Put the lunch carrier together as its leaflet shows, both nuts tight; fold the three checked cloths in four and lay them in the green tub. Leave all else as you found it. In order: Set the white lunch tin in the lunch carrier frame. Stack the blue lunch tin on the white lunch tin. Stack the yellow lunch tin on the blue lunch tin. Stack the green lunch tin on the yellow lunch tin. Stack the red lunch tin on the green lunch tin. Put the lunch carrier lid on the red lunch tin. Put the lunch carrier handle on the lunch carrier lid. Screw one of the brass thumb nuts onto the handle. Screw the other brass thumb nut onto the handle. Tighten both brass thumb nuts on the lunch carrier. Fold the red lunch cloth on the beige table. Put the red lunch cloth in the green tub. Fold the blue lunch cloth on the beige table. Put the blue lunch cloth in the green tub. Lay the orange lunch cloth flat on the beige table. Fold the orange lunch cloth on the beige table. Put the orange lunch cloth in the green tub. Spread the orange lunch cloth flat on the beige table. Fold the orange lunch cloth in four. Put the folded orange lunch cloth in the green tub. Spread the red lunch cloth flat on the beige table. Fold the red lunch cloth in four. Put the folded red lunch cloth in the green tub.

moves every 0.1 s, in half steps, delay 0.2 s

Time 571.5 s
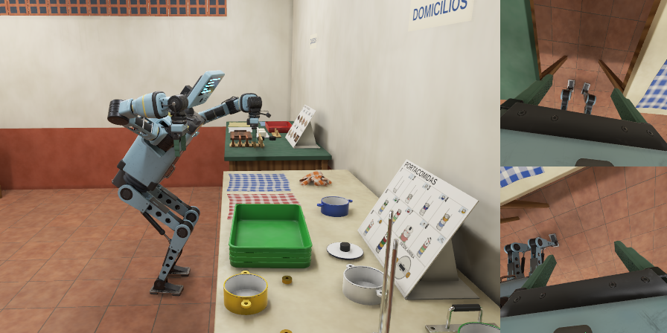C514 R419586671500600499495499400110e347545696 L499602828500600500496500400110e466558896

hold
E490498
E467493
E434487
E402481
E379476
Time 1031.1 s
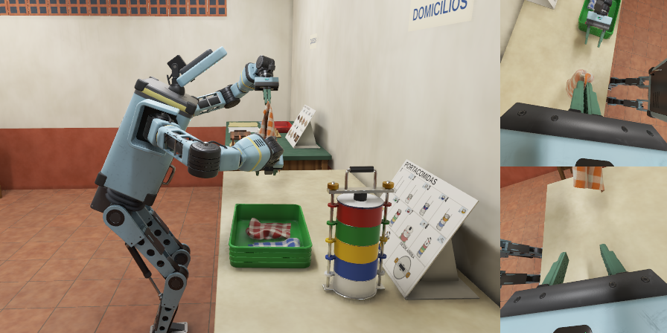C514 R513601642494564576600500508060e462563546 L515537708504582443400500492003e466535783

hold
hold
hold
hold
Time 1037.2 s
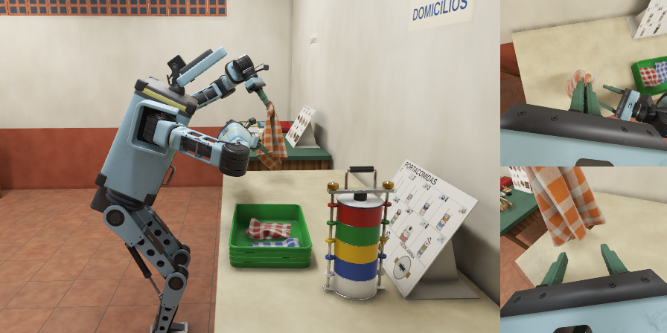C514 R509586683556553563575500434063e484570573 L515537708553582477460500408003e460522786

hold
hold
hold
hold
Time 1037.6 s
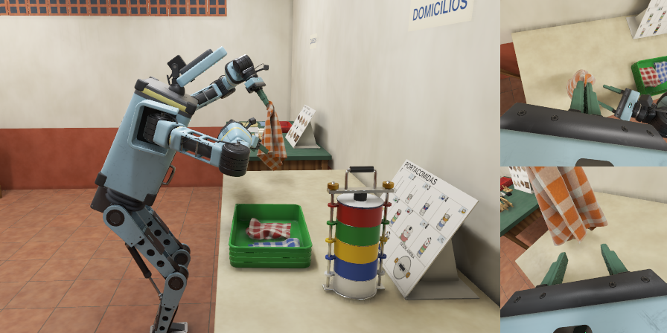C514 R509586683556553563575500434063e484570573 L515538708553582477460500408003e460522786

hold
hold
hold
hold
hold
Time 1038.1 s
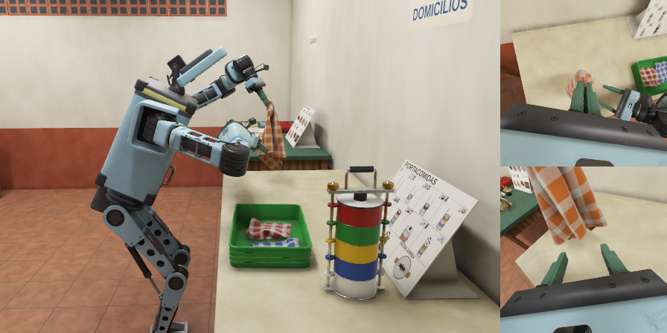C514 R509586683556553563575500434063e484570573 L515538708553582477460500408003e460522786

hold
hold
hold
hold
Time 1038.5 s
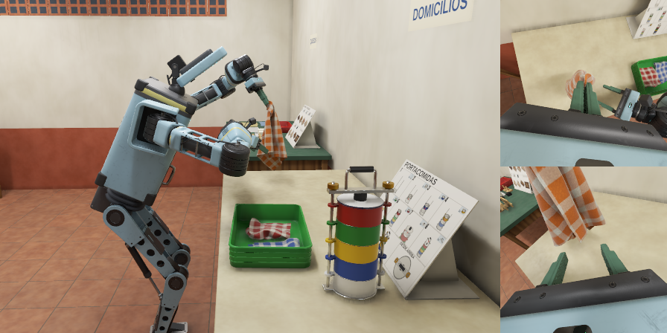C514 R509586683556553563575500434063e484570573 L515538708553582477460500408003e460522786

hold
hold
hold
hold
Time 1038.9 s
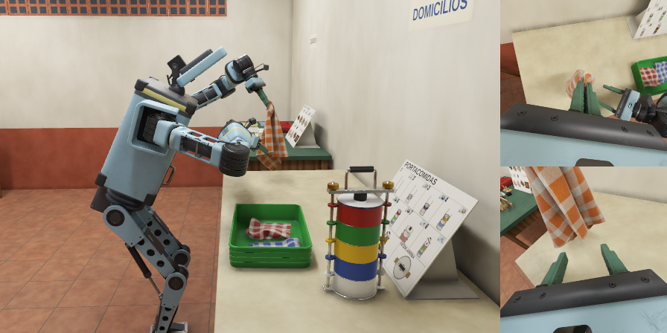C514 R509586683556553563575500434063e484570573 L515538708553582477460500408003e460522786

hold
hold
hold
hold
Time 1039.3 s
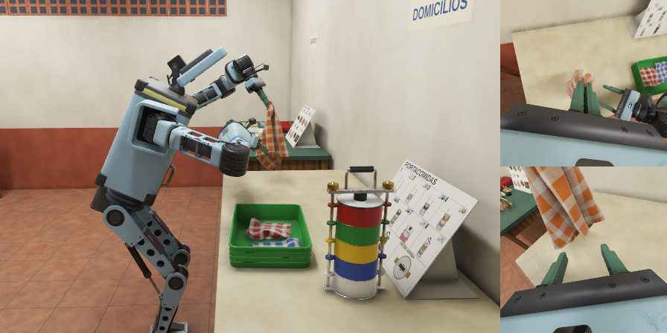C514 R509586683556553563575500434063e484570573 L515538708553582477460500408003e460522786

hold
hold
hold
hold
